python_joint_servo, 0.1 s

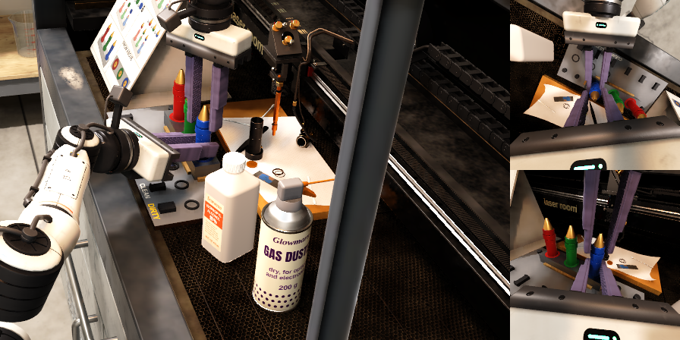R joints 68 2 -99 94 -5 -49 -96, 500 238 57, 66 68 -32, 72 -70 0, 23. L joints 119 40 -120 92 -68 79 102, 499 237 110, 0 0 -100, -85 52 0, 33. Torso joints 284. Base. Camera 559 -793 726, 2 82 -57, 100 3 8
right.servo_j([1.185, 0.040, -1.730, 1.637, -0.083, -0.853, -1.675])
right.gripper.move(0.023)
left.servo_j([2.071, 0.703, -2.103, 1.604, -1.195, 1.376, 1.787])
left.gripper.move(0.033)
torso.move(0.284)
base.move(0.000, 0.000, 0.000)

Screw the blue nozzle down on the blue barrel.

right.servo_j([1.187, 0.040, -1.730, 1.638, -0.080, -0.852, -1.676])
right.gripper.move(0.010)
left.servo_j([2.098, 0.691, -2.143, 1.605, -1.171, 1.355, 2.034])
left.gripper.move(0.015)
